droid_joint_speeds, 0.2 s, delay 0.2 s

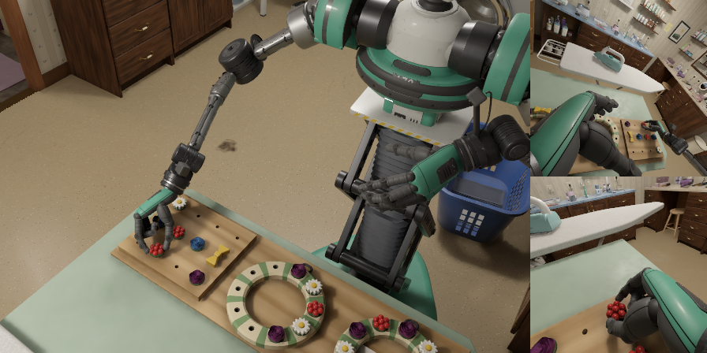R joints 29 53 -41 81 26 -28 97, 616 -351 53, 48 49 -73, 72 -70 1, 17, tips 15 24 124, 15 68 125, 7 44 69, -9 40 61, -21 39 55. L joints 27 45 -10 132 71 -65 77, 432 76 374, -2 -90 -44, -99 -3 12, 96, tips 15 12 123, 21 -106 124, 4 -106 125, -13 -107 122, -28 -104 102. Torso joints 330. Camera 1141 282 1021, -61 -39 -69, -54 84 1

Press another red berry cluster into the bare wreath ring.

[-0.18, -0.01, 0.05, 0.61, -0.42, -0.47, 0.41, 0.97, 0.002, 0.005, -0.001, 0.000, 0.000, 0.000, 0.000, 0.000, -0.009, 0.000, 0.004, -0.007, -0.001, 0.005, -0.006, 0.00, -0.01, -0.01, -0.01, -0.01, 0.01, -0.01, 0.00, 0.000, 0.000, 0.000, 0.000, 0.000, 0.000, 0.000, 0.000, 0.000, 0.000, 0.000, 0.000, 0.000, 0.000, 0.000, 0.003]
